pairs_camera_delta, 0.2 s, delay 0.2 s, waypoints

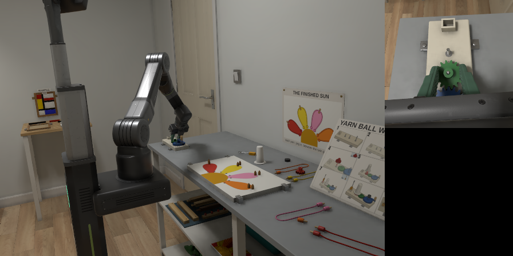R -105 62 2024, -25 64 72, 88 -15 44, 34. Base. Camera 551, -6 -97 -22

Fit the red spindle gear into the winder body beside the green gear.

position x=+22 y=-35 z=-44 rotation rx=-0.5 ry=+0.4 rz=+0.0 grip=+32 | base forward=+0 left=+0 turn_left=+0.0
